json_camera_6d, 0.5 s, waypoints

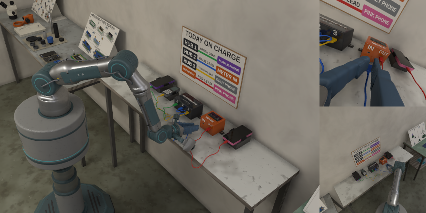R 185 110 1733, 79 -8 61, 59 38 -71, 10. Base. Camera 2024, 1 -80 -59
{"arm": {"position": [0.185, 0.110, 1.733], "rotation": [0.170, -0.922, -0.348, 0.591, 0.378, -0.713], "gripper": 0.010}, "base": [0.000, 0.000, 0.000]}

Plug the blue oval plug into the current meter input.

{"arm": {"position": [0.202, 0.097, 1.753], "rotation": [0.158, -0.923, -0.352, 0.597, 0.373, -0.710], "gripper": 0.005}, "base": [0.000, 0.000, 0.000]}
